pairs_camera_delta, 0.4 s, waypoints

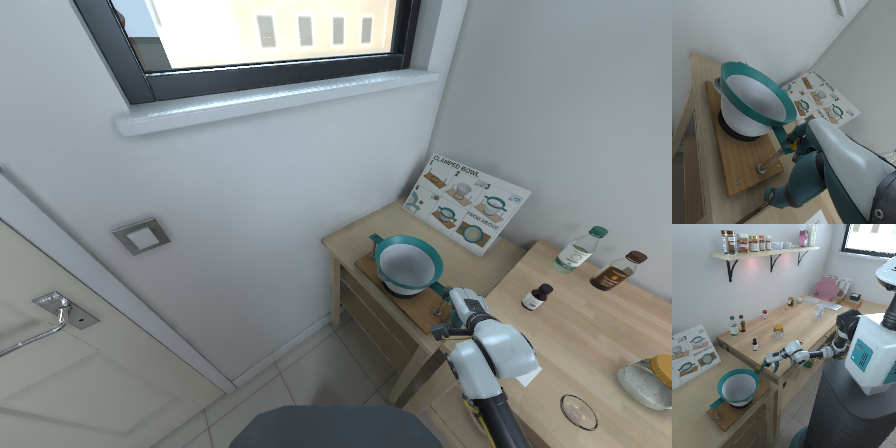R 307 236 617, 5 53 85, 14 -84 52, 44, tips 15 4 124, 17 83 126, 6 44 74, -10 40 66, -21 39 60. Base. Head 0 41. Camera 719, 0 -75 -66

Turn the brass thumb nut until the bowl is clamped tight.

position x=+8 y=-14 z=+20 rotation rx=-0.2 ry=-0.2 rz=-0.2 grip=+4 thumb thumb_x=+0 thumb_y=+1 thumb_z=+0 index index_x=+0 index_y=+8 index_z=-1 middle middle_x=+0 middle_y=+0 middle_z=+0 ring ring_x=+0 ring_y=+0 ring_z=+0 little little_x=+1 little_y=+0 little_z=-1 | base forward=+0 left=+0 turn_left=+0.0
